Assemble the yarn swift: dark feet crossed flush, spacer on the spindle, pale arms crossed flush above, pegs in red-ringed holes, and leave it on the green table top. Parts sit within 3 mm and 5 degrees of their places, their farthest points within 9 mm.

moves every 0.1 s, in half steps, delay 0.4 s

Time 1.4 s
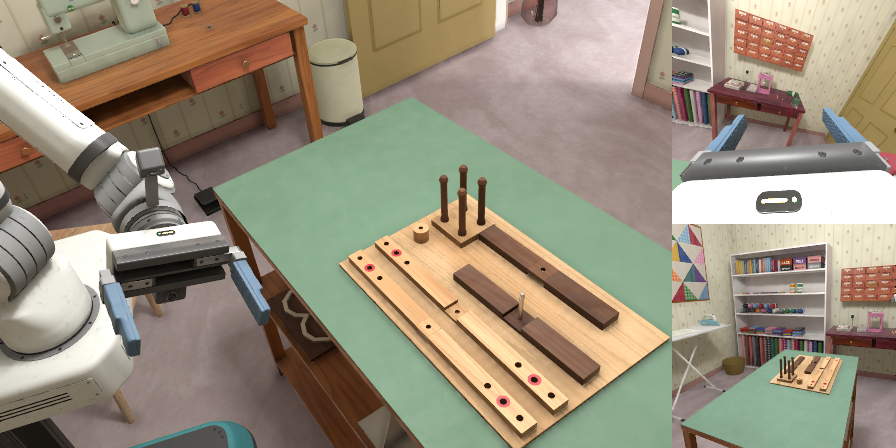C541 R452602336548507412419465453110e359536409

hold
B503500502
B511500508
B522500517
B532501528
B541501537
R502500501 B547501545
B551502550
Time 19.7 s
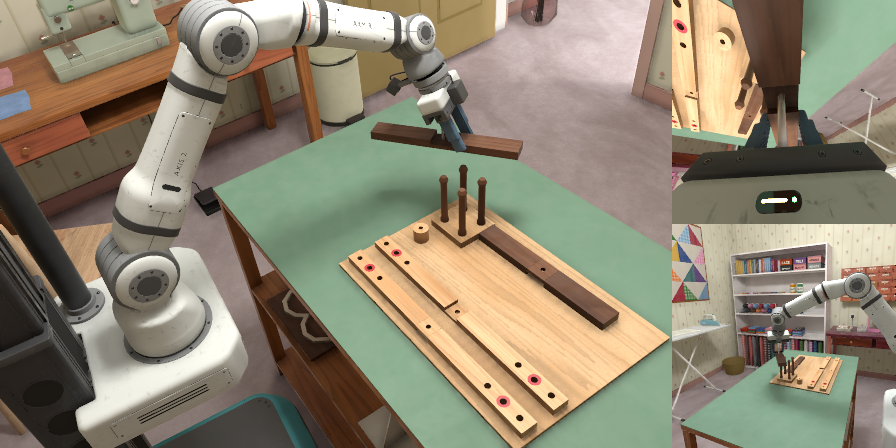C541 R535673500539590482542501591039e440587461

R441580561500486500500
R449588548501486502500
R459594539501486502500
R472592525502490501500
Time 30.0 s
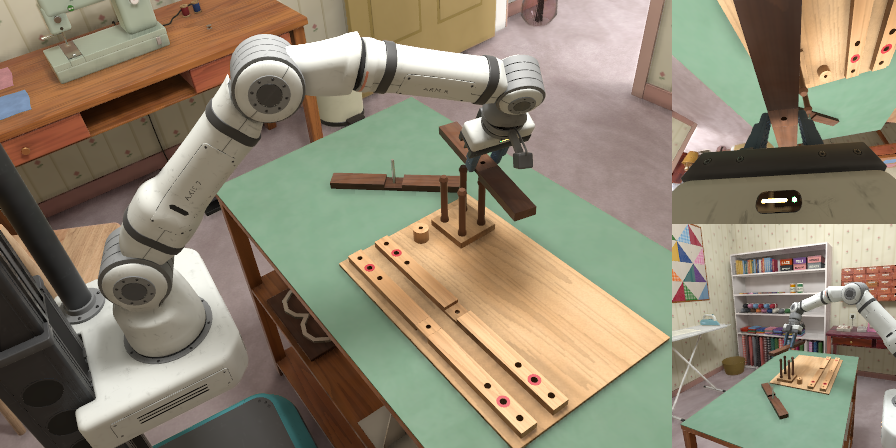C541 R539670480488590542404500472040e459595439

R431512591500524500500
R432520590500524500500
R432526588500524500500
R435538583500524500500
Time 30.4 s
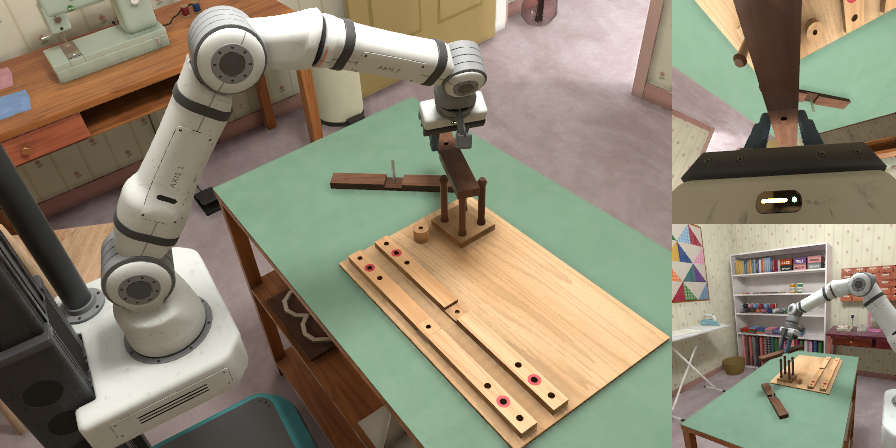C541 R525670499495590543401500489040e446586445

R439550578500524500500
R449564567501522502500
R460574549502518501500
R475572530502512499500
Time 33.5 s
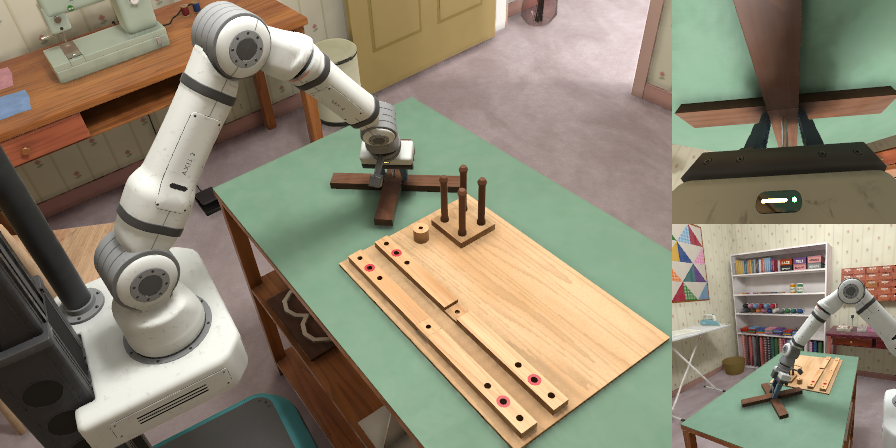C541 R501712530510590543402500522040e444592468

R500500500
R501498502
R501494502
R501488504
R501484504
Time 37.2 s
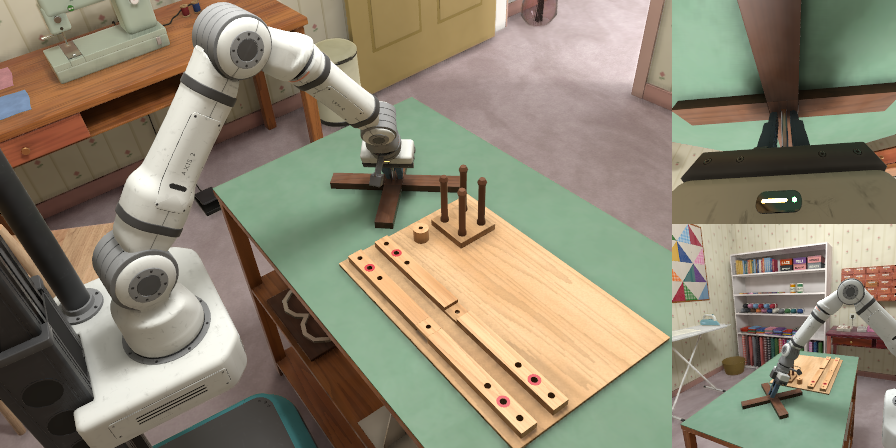C541 R501712532511589544402501522016e444593469

R507432467498510501500
R513442432498518501500
R519462407496524501500
R521476398496526501500
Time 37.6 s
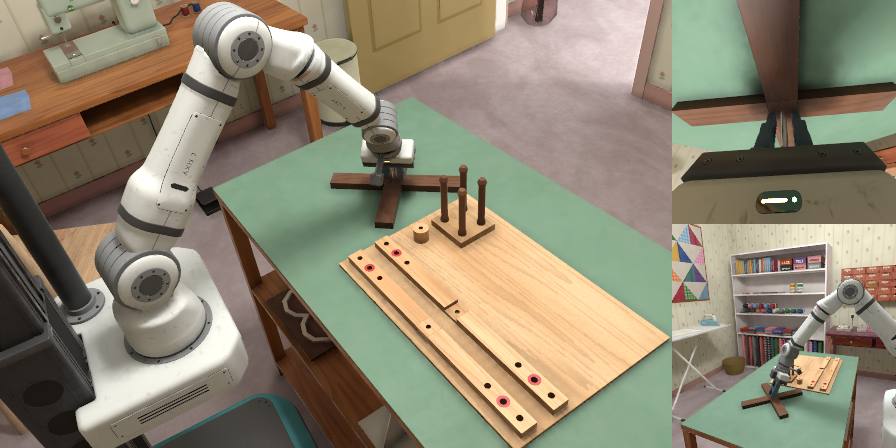C541 R501711532509590543402499522026e443592468

R519490394496528501500
R521496394498528501500
R521502394496528501500
R520506396496526501500
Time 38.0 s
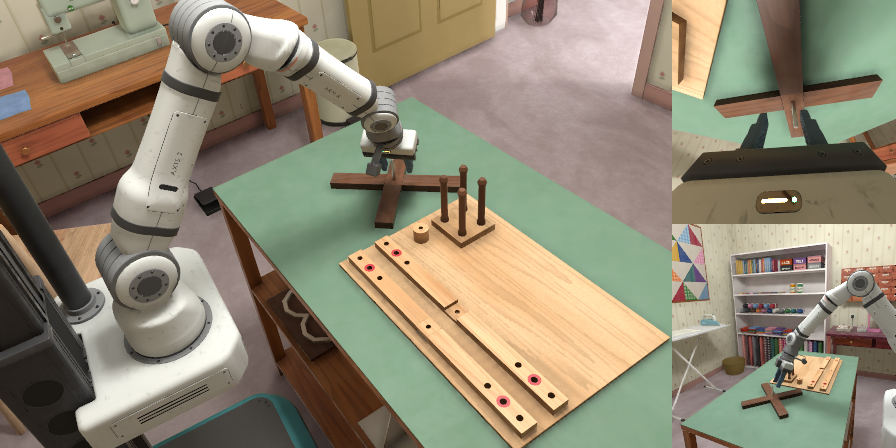C541 R503699520513590541405500532046e438584459

R518510405496522501500
R515516421498518501500
R509520445
R505520467498504501500
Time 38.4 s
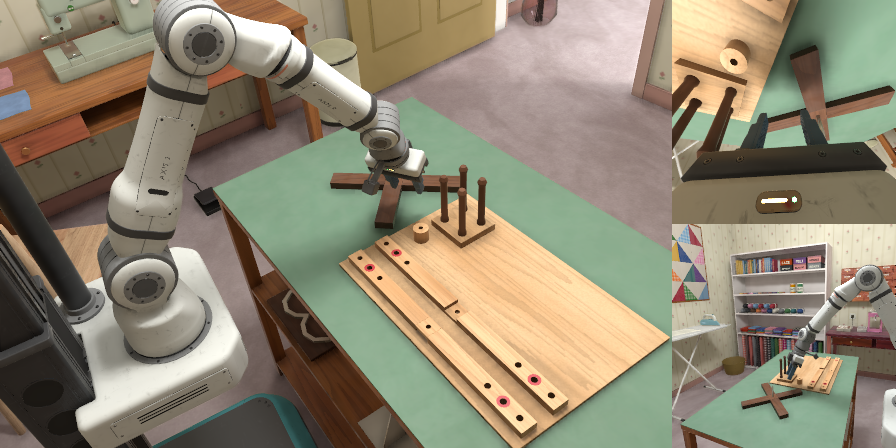C541 R507698499520591536413499550046e435580450

R502512485
hold
hold
R500500500
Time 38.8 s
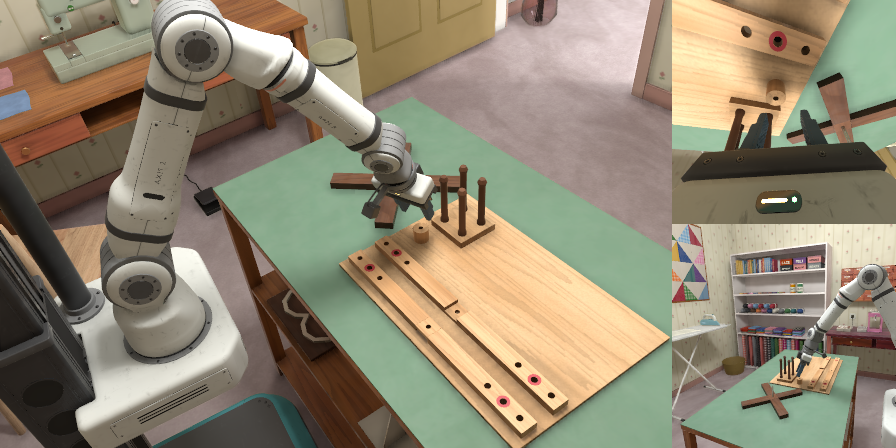C541 R511701483524592532420500560046e437579444

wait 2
R502512499
R504526501
R504540501
R504544501
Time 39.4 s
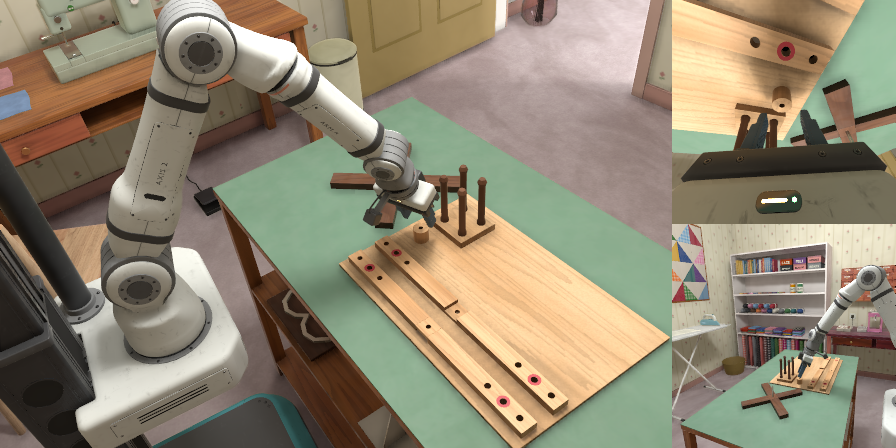C541 R511703481524592531420500560046e438580443

R500538500
R500530500
hold
R499506498
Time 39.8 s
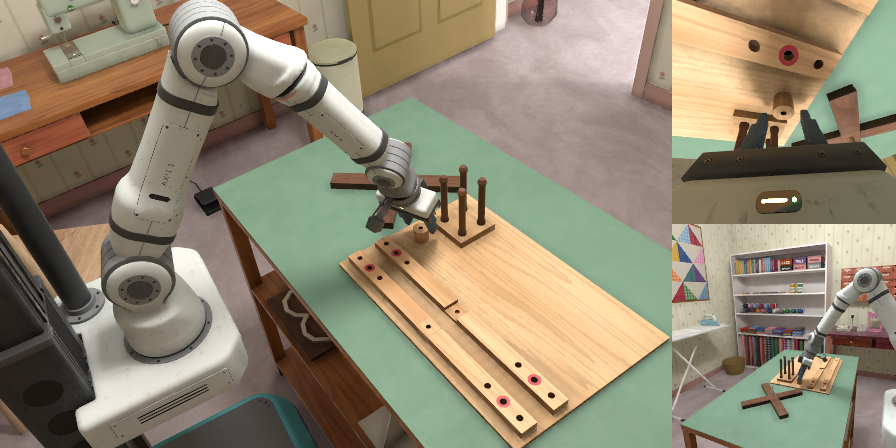C541 R512708481524592531420500560046e441582445

hold
hold
hold
R500500500500500500471
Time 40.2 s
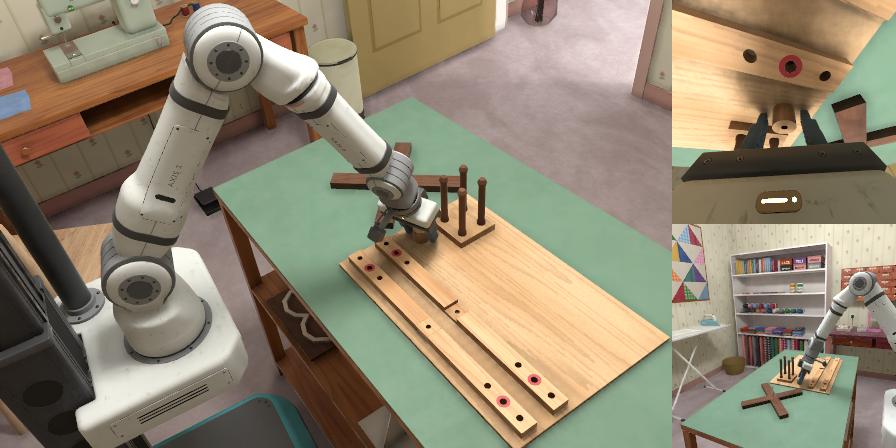C541 R512713481524592532420500560046e445585446

hold
hold
hold
hold
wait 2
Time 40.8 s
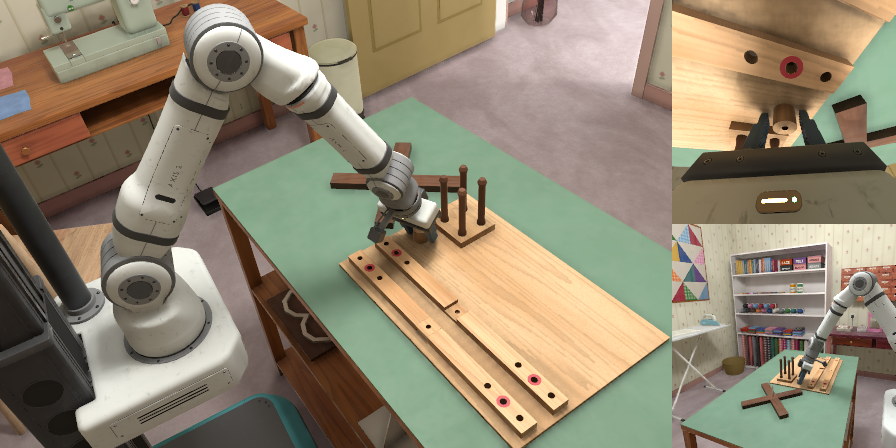C541 R512713481524592532420500560038e445585446

hold
R499482502
R498464507500504500500
R496452522500514500500
R493452540500524500500
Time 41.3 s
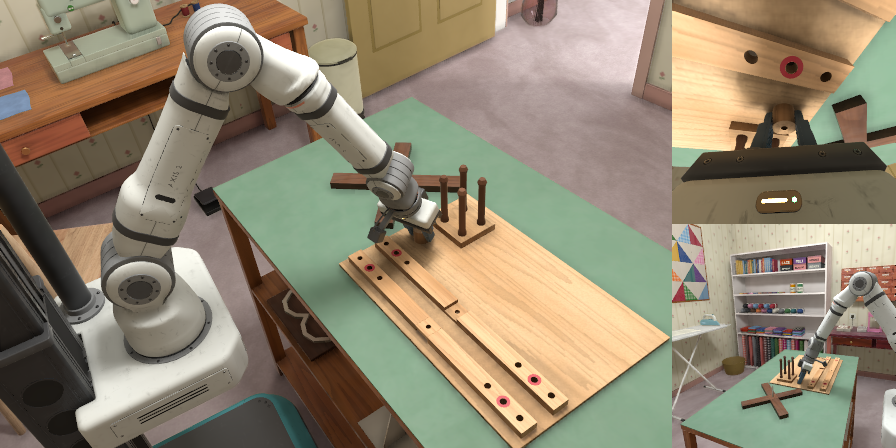C541 R512713481524592532420500560029e445585446

R491456555500532500500
R489460562502536499500
R489468563502538499500
R488470566500538500500
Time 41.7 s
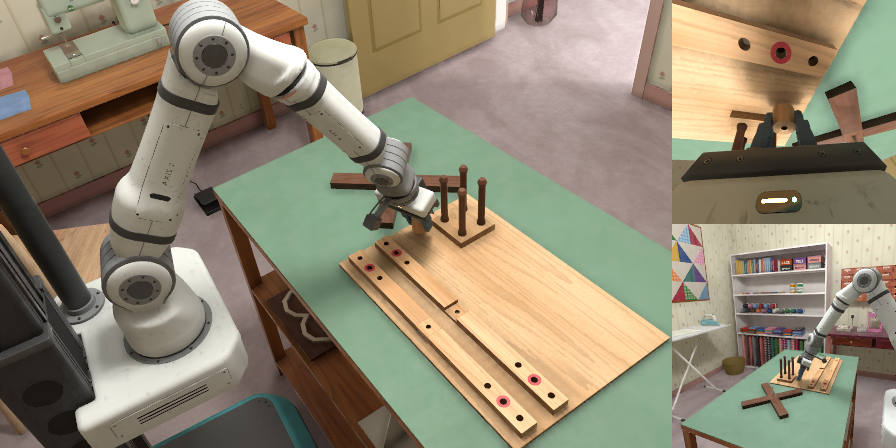C541 R511707484525592530424500565029e441582446

R486474567500538500500
R485476569500540500500
R487478570502540499500
R485480571500540500500
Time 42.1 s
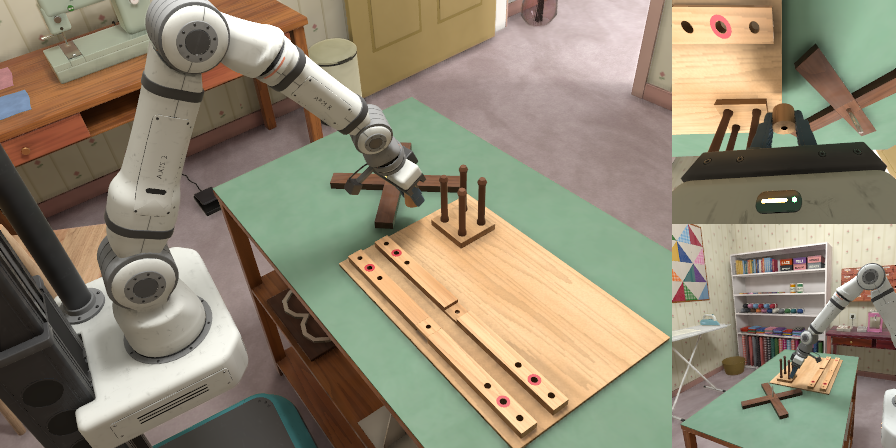C541 R509699496532592523442500581029e433579451

R485482571500540500500
R483484571500540500500
R485490569502534501500
R484498567502528501500
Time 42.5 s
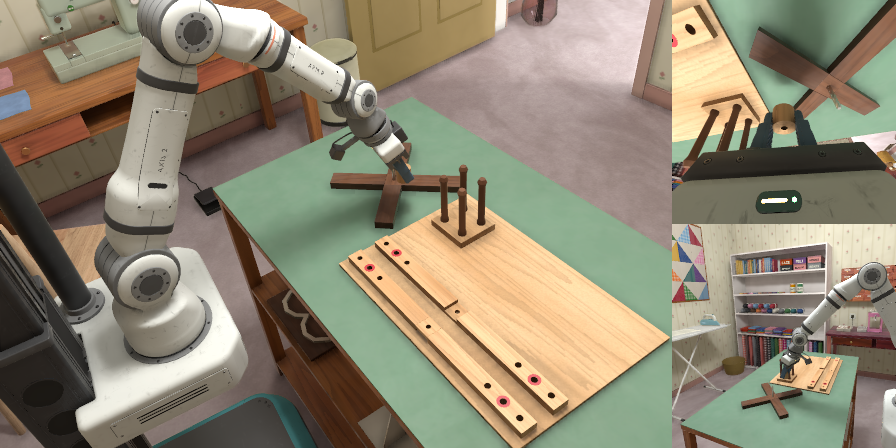C541 R506694510537592514466500594029e429579458

R490508551502518499500
R492518531
R497518511
hold
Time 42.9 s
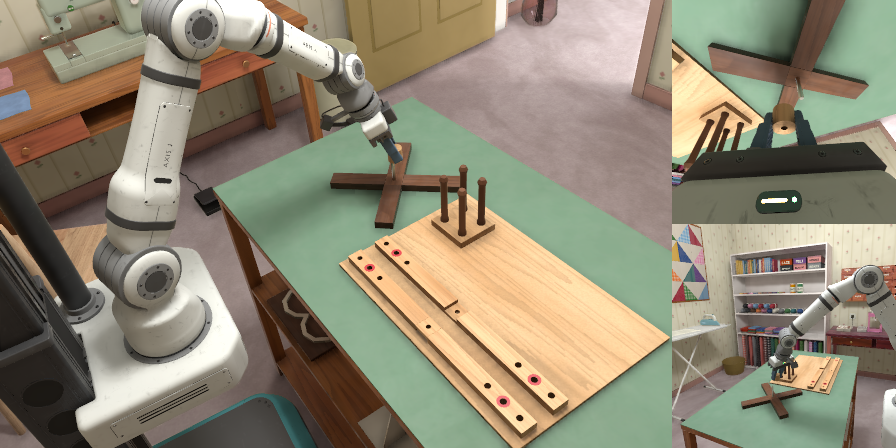C541 R503692524539592504490500600029e428582467

hold
hold
hold
hold
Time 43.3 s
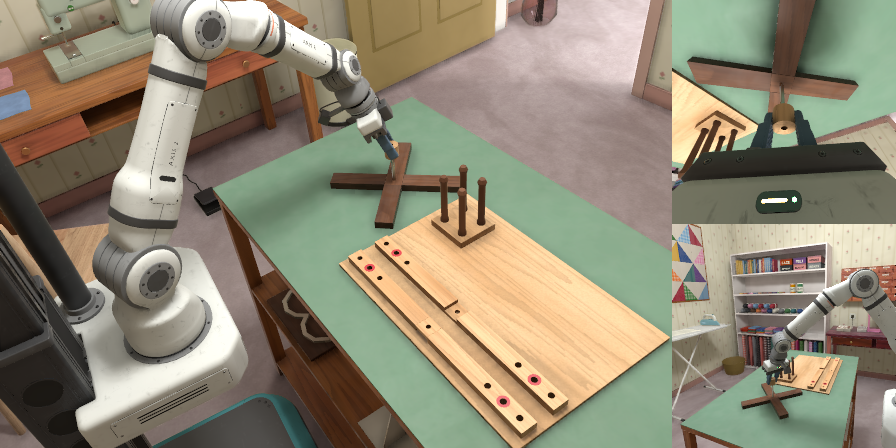C541 R502695530540592502496499600029e429586473

R500500500498500501500
hold
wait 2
R499506498
R499514498
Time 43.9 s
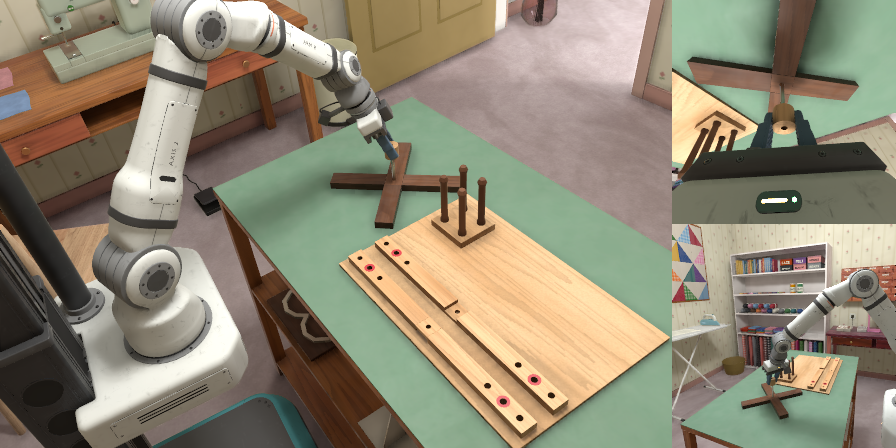C541 R502695530540592502496500600029e429586473

R499518498
R500516500
R500516500
R500522500
R500536500
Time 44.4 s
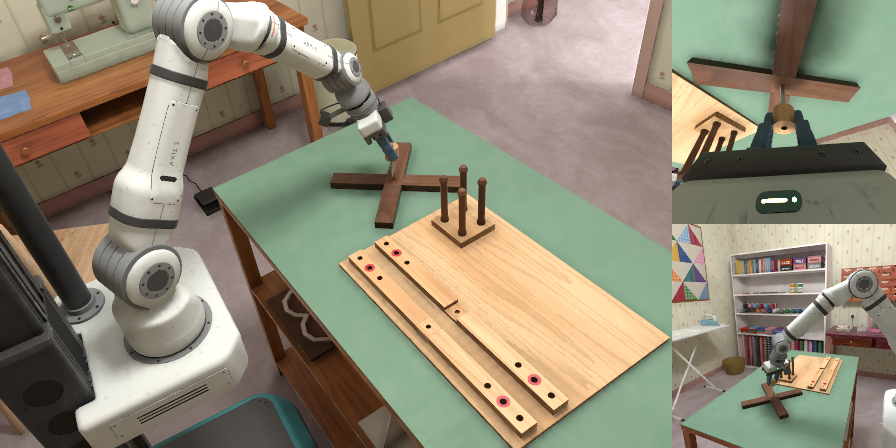C541 R502696530540592501496500600029e429586473

R500546500
R500548500
R500540500
R499528498
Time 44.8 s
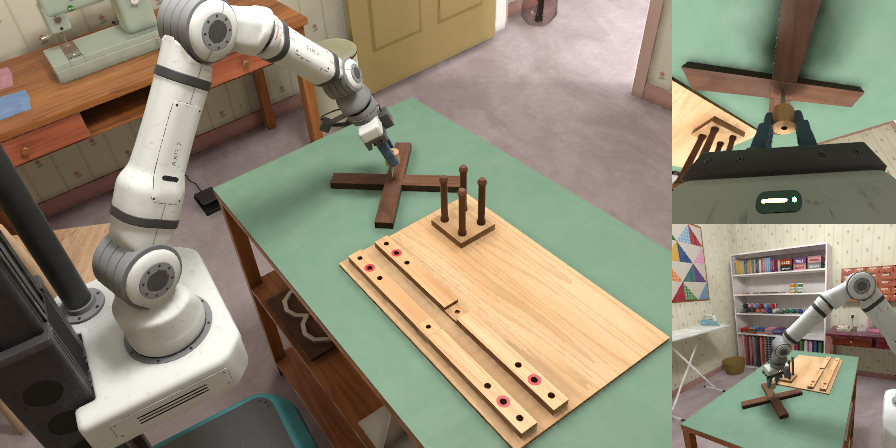C541 R502700530539592501496500600029e430588475

R500518500
hold
R500504500
hold
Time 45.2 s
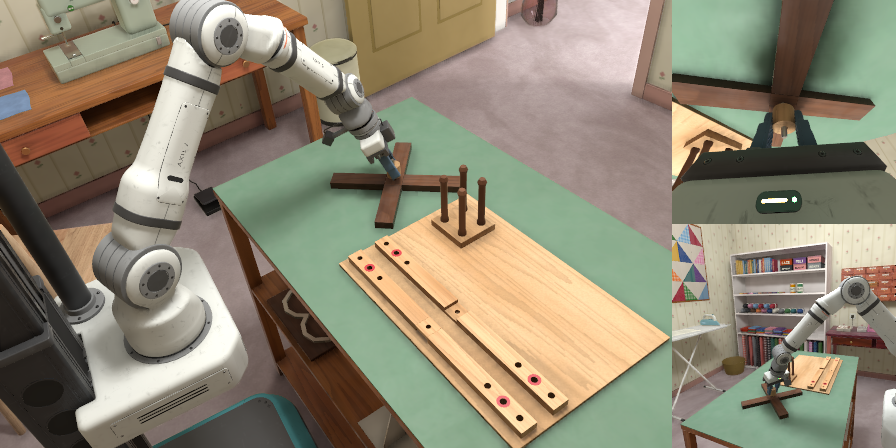C541 R502709530539592501496500600029e433591478

hold
R500502500500500500517
hold
hold
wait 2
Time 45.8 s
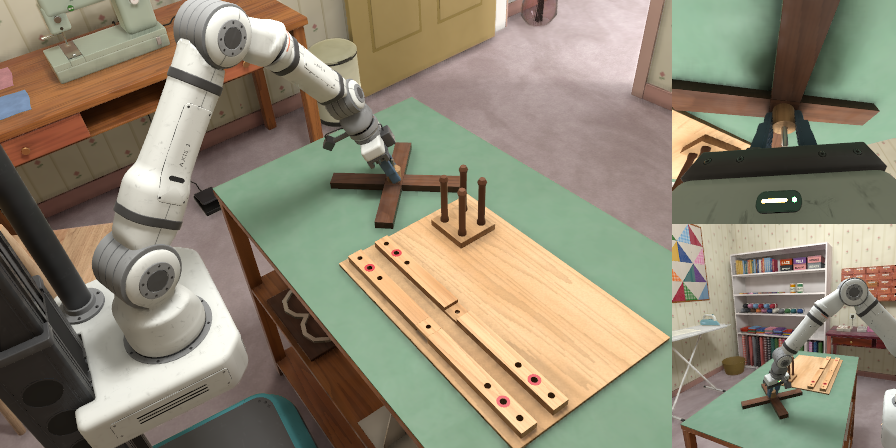C541 R502711530540592502496500600029e434592479

hold
hold
hold
R499480498
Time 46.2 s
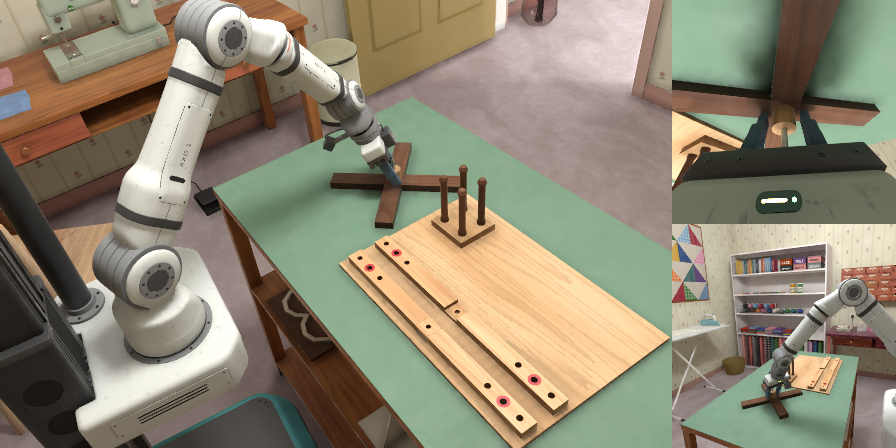C541 R502711530540592502496500600046e434593479

R501458496500502500500
R503430482500510500500
R507416467500518500500
R512412442500526500500
R516420420500530500500
R519438401500532500500
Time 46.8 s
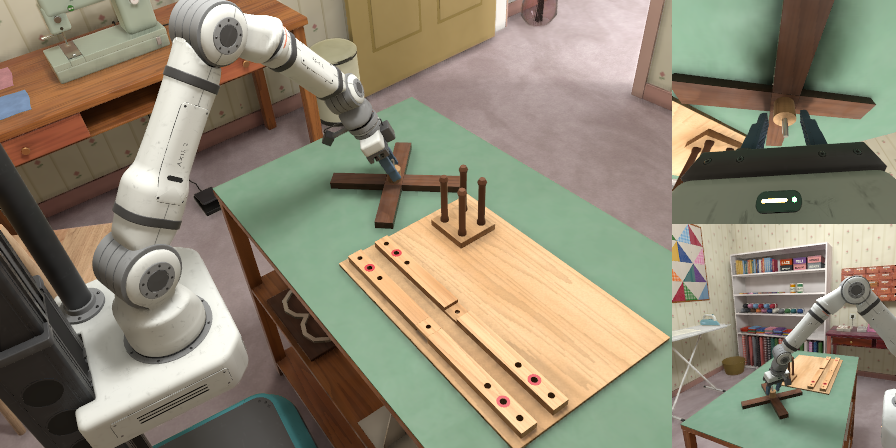C541 R502706529540592501497500600046e433591477

R522452389500532500500
R525466385500532500500
R524476383498532501500
R524486381498534501500
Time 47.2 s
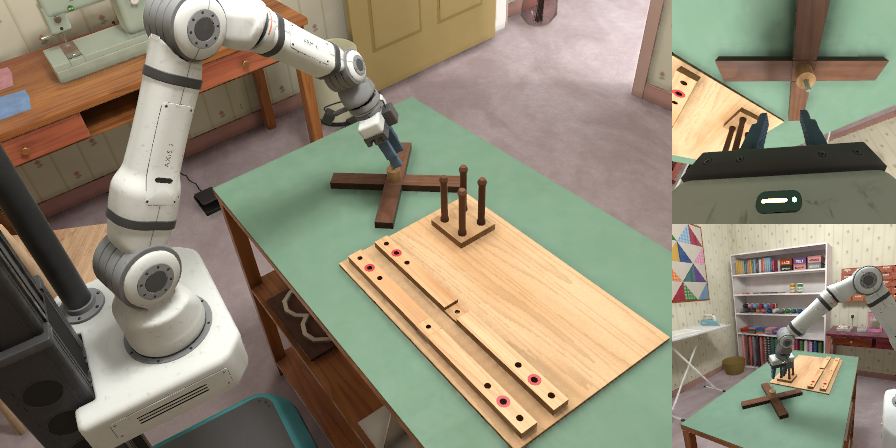C541 R504689516539592494515500599046e428583468

R524492381498534501500
R524500381500532500500
R524506381500532500500
R524512381500532500500
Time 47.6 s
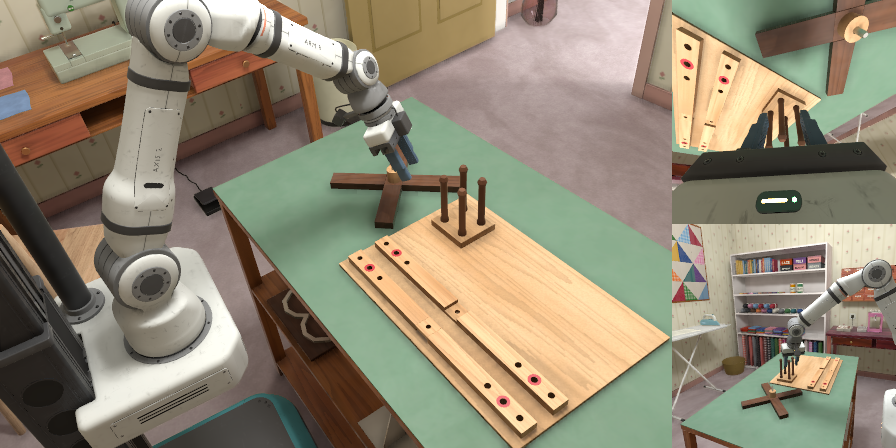C541 R509683496537592487534499594046e426577456

R524514383498532499500
R522522383498532499500
R522528383498534501500
R522538388500534500500
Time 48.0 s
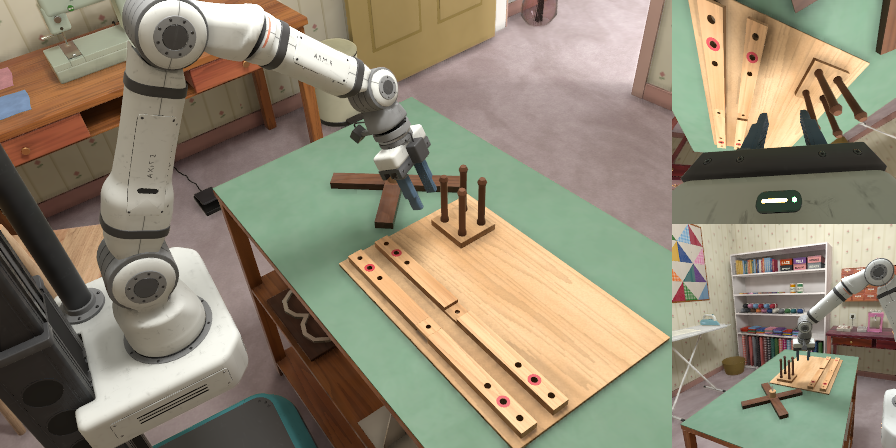C541 R514683469532592478557499582046e427576448

R521546394500532500500
R517556408500526500500
R514560425498520501500
R509554454498512499500
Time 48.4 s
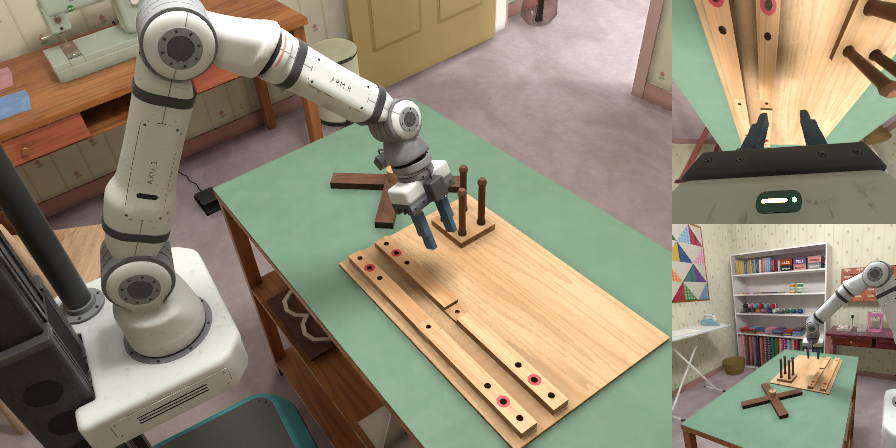C541 R519688445526592471574500567046e432577442

R504542478
R500522494
R499508498
hold
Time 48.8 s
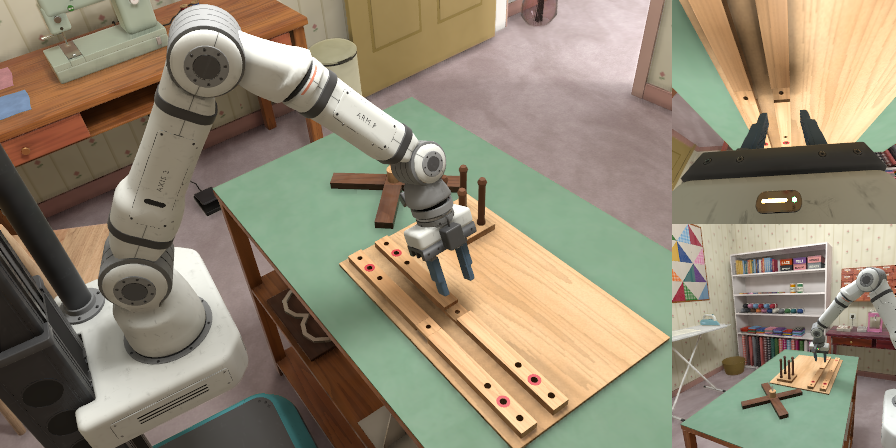C541 R522699428521592467584500554046e442581437

hold
hold
R500512500
R500526500
R501540498
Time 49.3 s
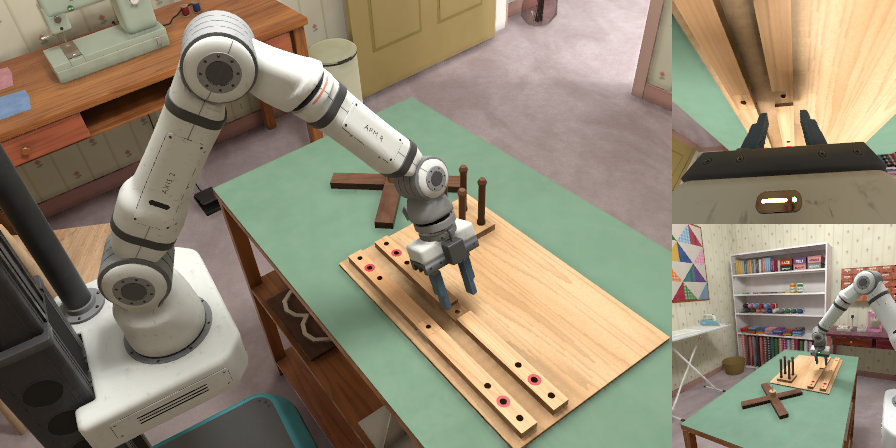C541 R523704426521592466585500553046e446584437

R502542499
R500536500
R500528500
R500514500
hold
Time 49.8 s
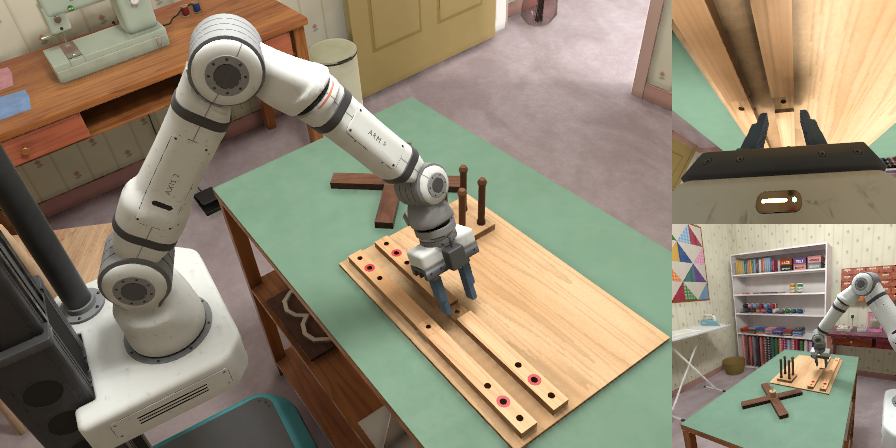C541 R523708426521592466585500553046e448586437

R500500500
hold
hold
R500498500501500502472
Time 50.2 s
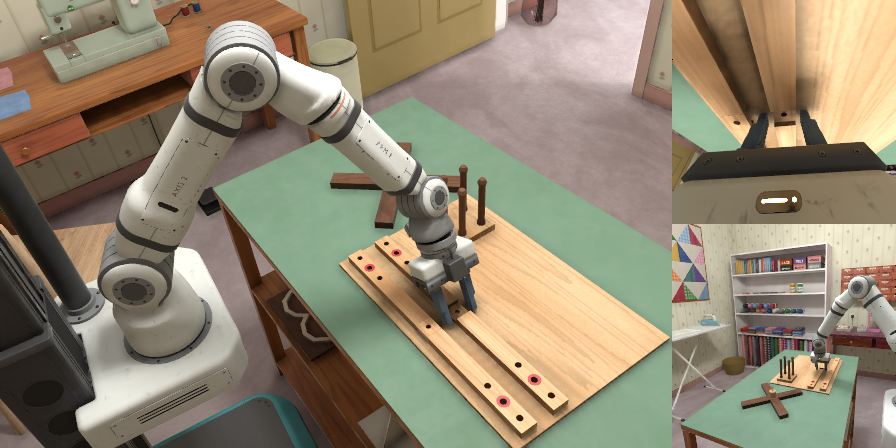C541 R523714426521592466585500553046e452589437

hold
R500500500500500500500
hold
hold
hold
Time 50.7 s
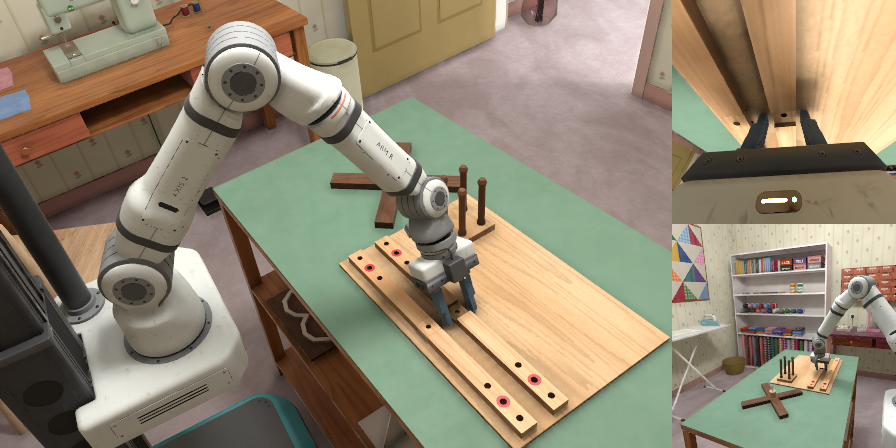C541 R523714426521592466585500553042e452589437

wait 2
R498482501
R497462505
R495438524500494500500
R491426548500488500500
R488422572500482500500
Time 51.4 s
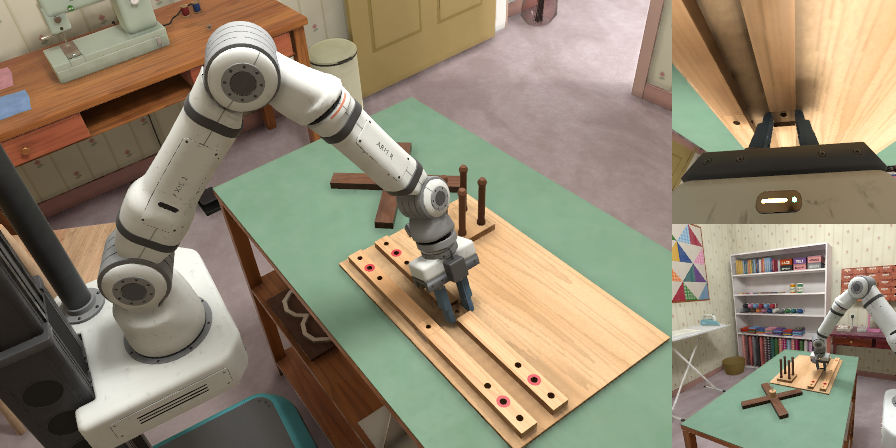C541 R523714426521592466585500553032e452589437

R485426585500480500500
R483434592500478500500
R480438597500478500500
R481442599500478500500
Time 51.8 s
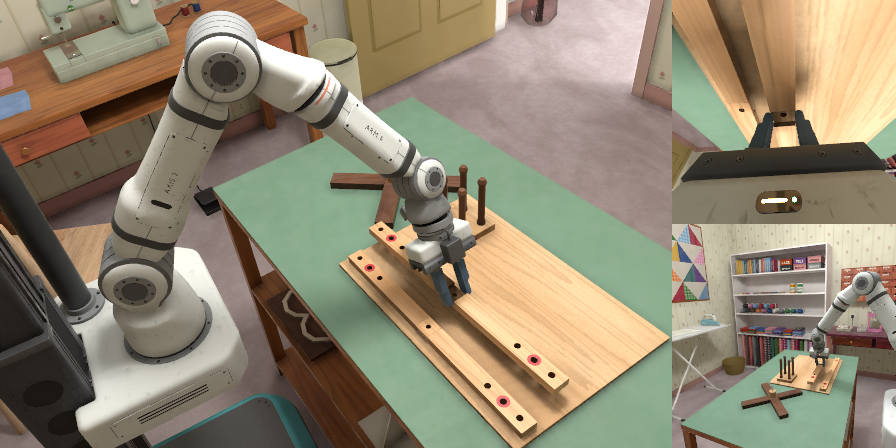C541 R522704431522592467583500556032e445583438

R480446604500478500500
R480452604500478500500
R479454606502478499500
R479460608502476501500
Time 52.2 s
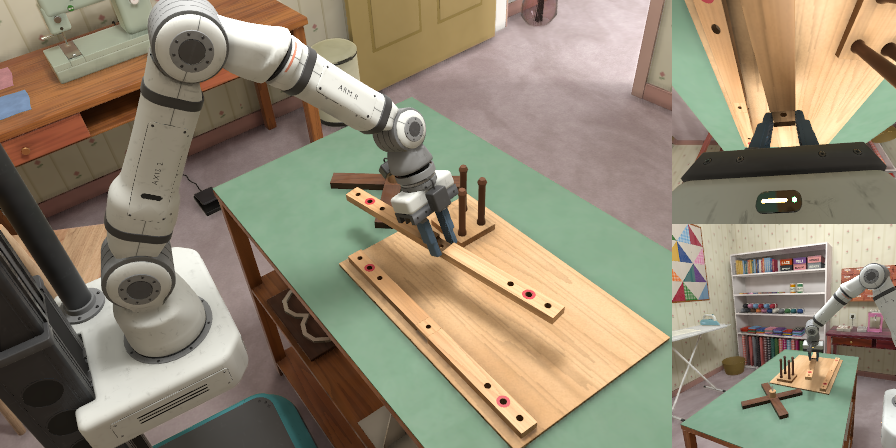C541 R518690449527592470574500568032e434578443

R480464610501476502500
R478470611500478500500
R478474612500478500500
R476482613500478500500
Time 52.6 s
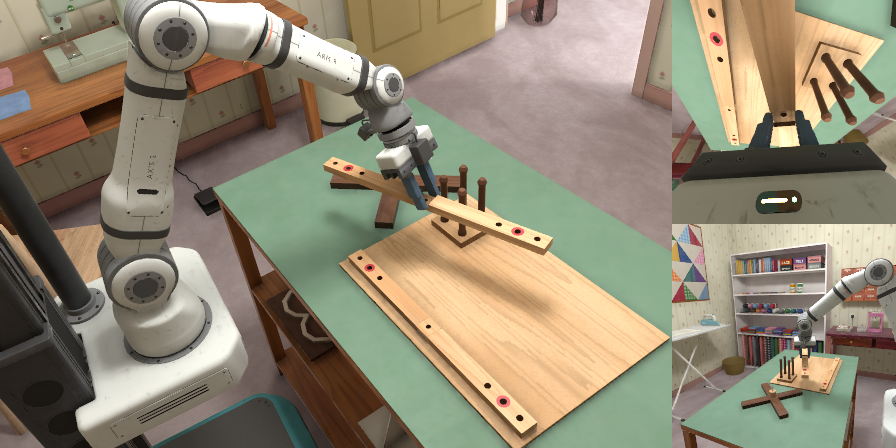C541 R514680470531592475562500578032e427576448

R479492614500478500500
R479506614502478499500
R478520611502476499500
R479544600500476500500
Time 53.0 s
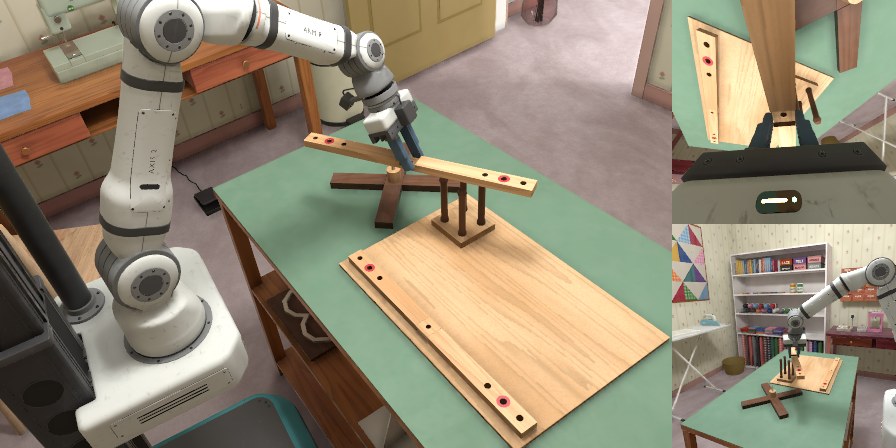C541 R510673492535592480549500587032e424576454

R481566585500478500500
R488580560500484500500
R493582533502488501500
R496568514
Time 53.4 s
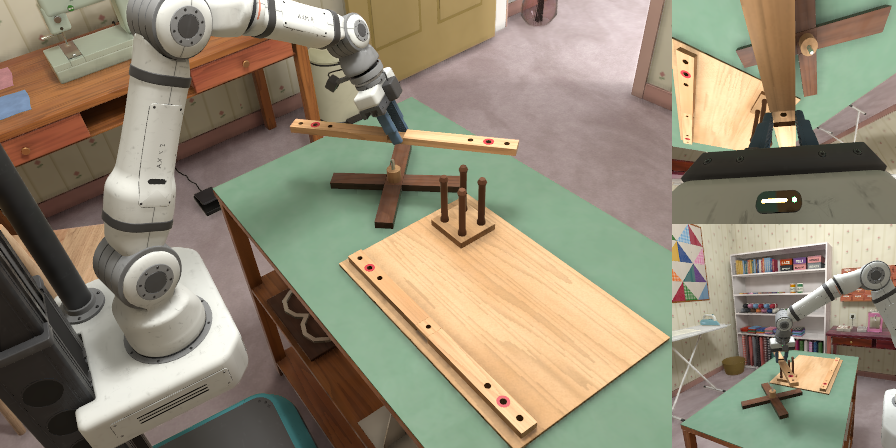C541 R505674515537592486535500594032e425580464

R499546504
R501522502
hold
R499500498
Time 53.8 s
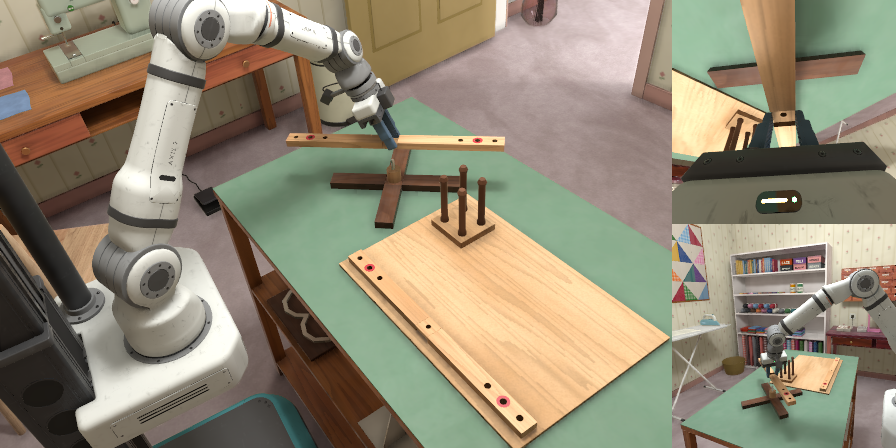C541 R503687528539592490524501597032e428586474

hold
hold
hold
hold
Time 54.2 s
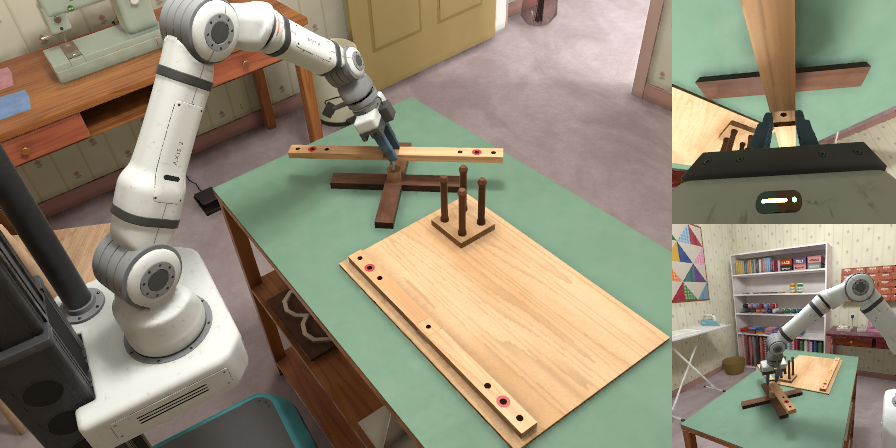C541 R503695529538592492522500598032e430589476

R500506500
R500514500
R500518500
R500516500
R499520498
R499526498
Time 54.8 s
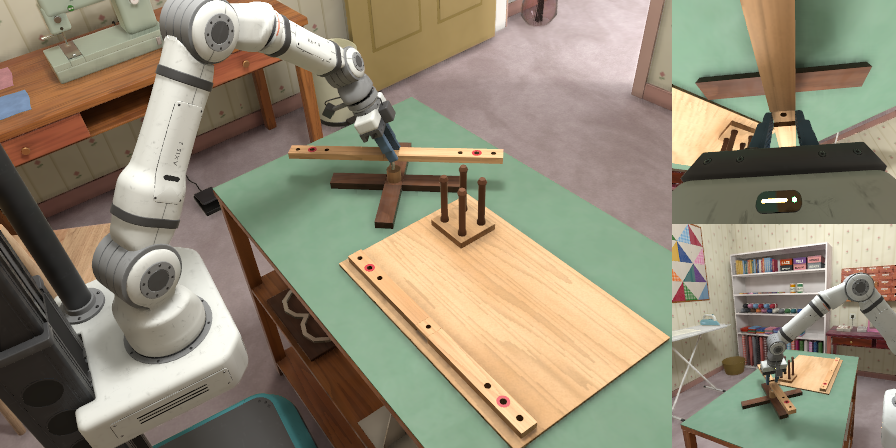C541 R502696529538592492522500598032e430589476

R499526498
R500520500
R500510500
hold
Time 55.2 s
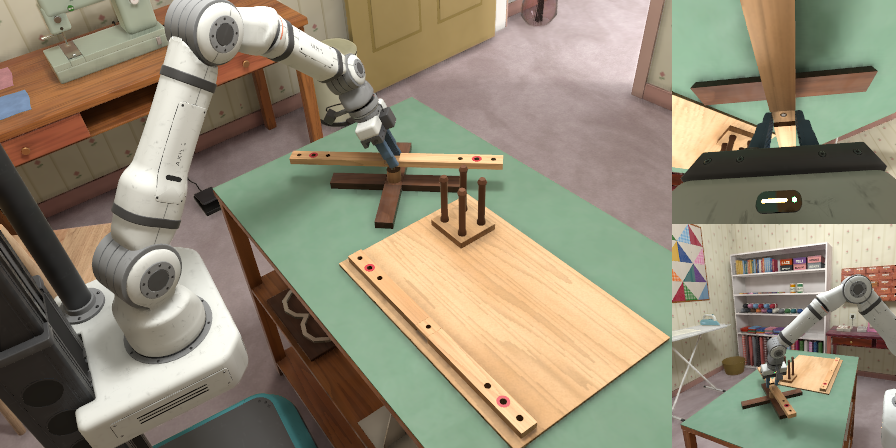C541 R503700529538592492522500598032e432590478

hold
R500502500500500500514
hold
hold
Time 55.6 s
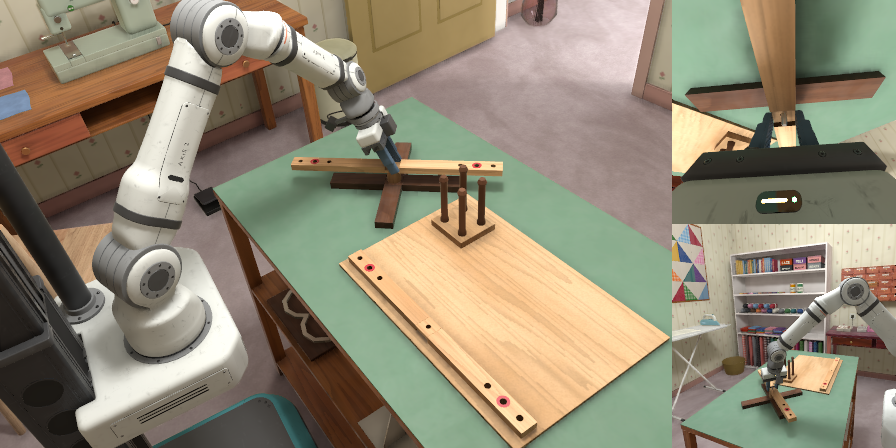C541 R503704529538592492522500598032e433592479

R500500500
hold
hold
hold
hold
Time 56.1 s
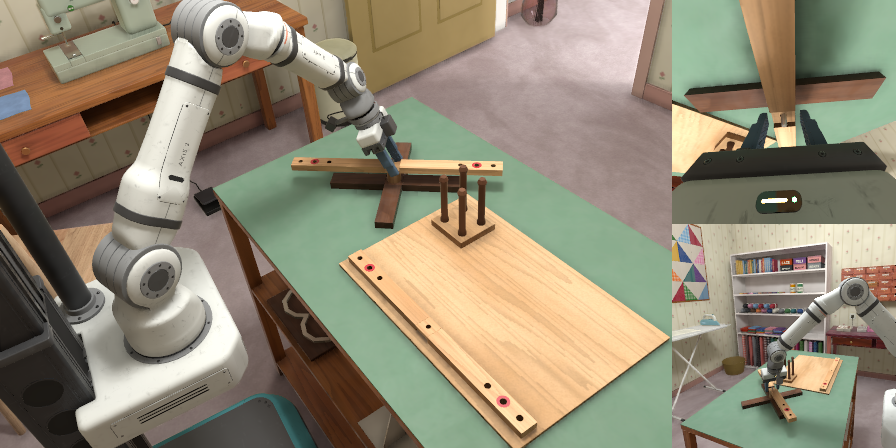C541 R503704529538592491522500598046e433592479

R499482498
R500464494
R501452468500506500500
R503454437500512500500
R505462409500520500500
R505474394500522500500
R505486388498524501500
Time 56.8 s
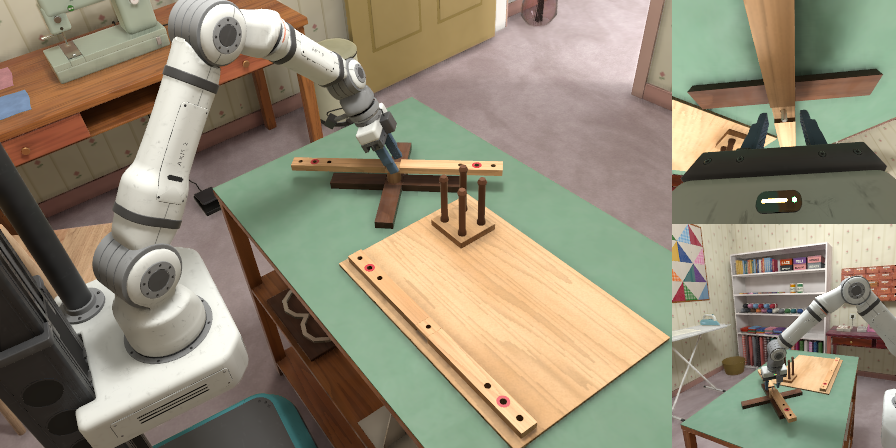C541 R503701528538592492522500598046e432590478

R506492386498526501500
R506496386500526500500
R506498386500524500500
R505502386500524500500
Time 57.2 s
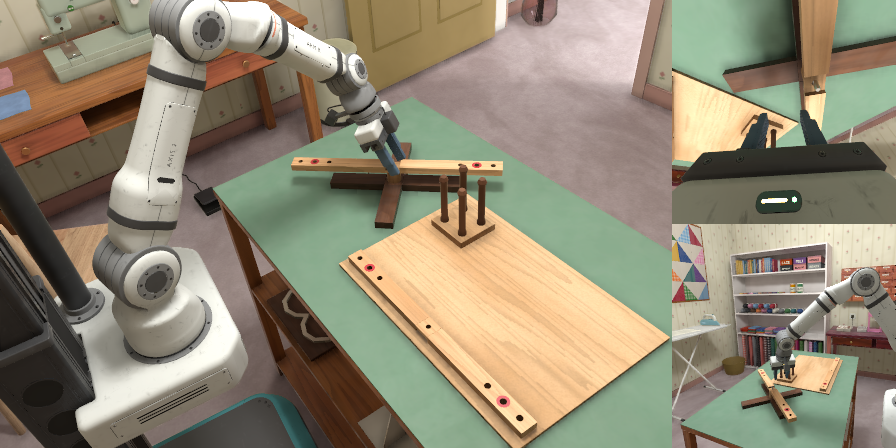C541 R503694515538592488531500595046e429583468

R505504386498526501500
R505506386500526500500
R506508386500526500500
R506510386500524500500
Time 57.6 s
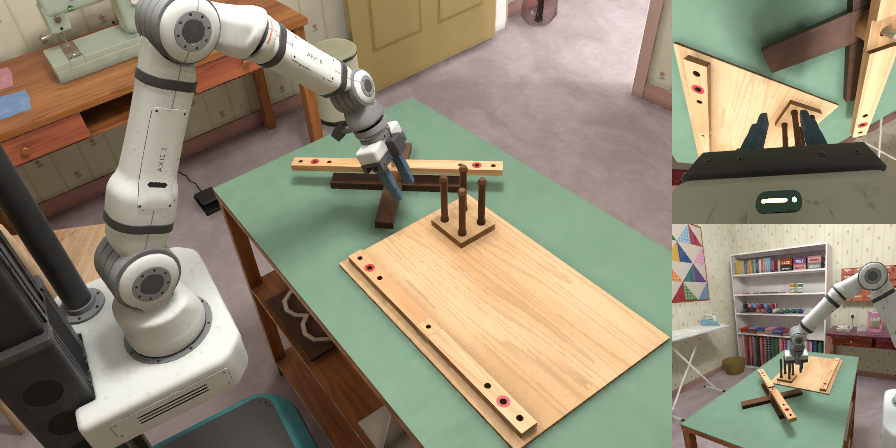C541 R505692490534592481549499587046e428579458

R505512388498524501500
R505512388498524501500
R505512388500526500500
R505516388500526500500
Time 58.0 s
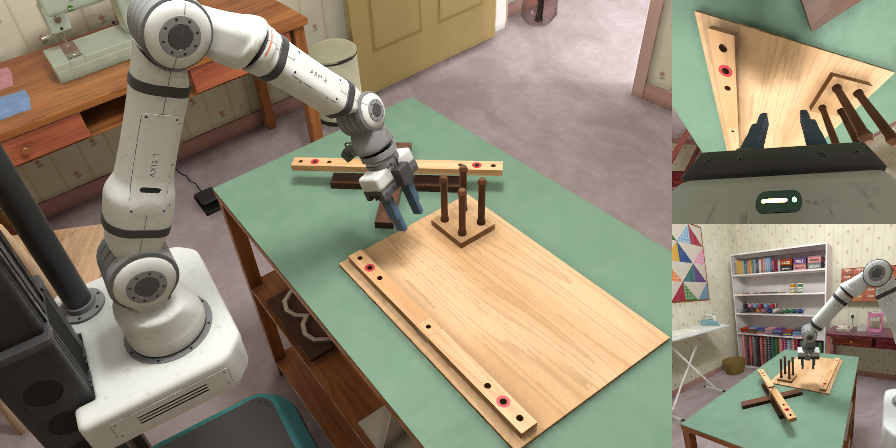C541 R506694467530592476563499577046e428576449

R504518391500524500500
R505520401500520500500
R504522413500514500500
R503522437498508501500
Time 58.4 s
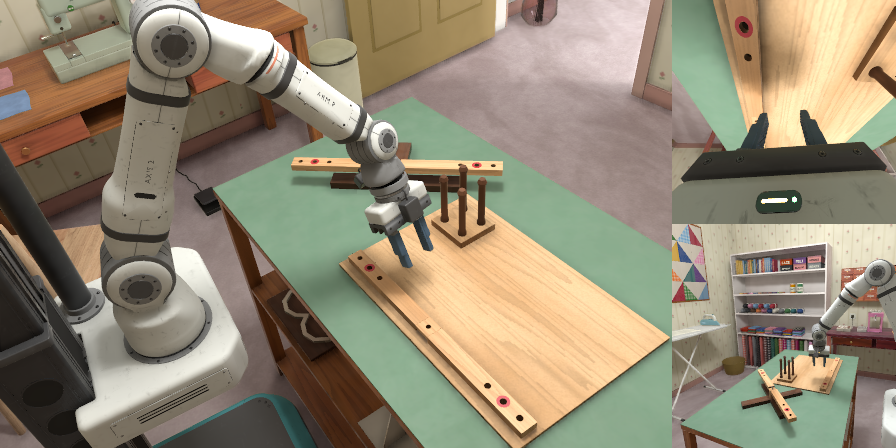C541 R507696444525592471576500565046e430576441

R501518460498504501500
R501510483
hold
R500500500
